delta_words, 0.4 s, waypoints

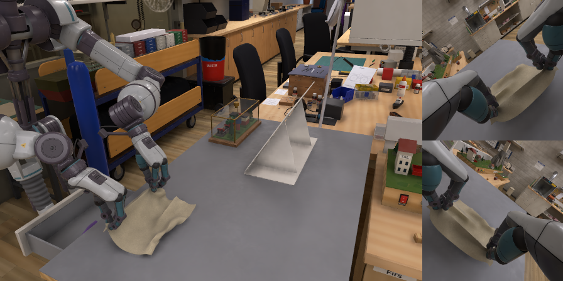R -289 580 710, -1 100 0, 96 1 -29, 0, tips 22 44 155, 30 63 155, 6 60 154. L -203 580 881, 0 100 0, -80 0 60, 0, tips 21 -48 153, 31 -64 155, 6 -60 154. Base. Camera 1506, -1 44 90, 100 3 0

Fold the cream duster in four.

R right 12 up 52 away 1 tipaway 0t502528490i499483493m501493497 L right 10 up 52 away 2 tipaway 0t503476491i498516493m501507496 B500500500
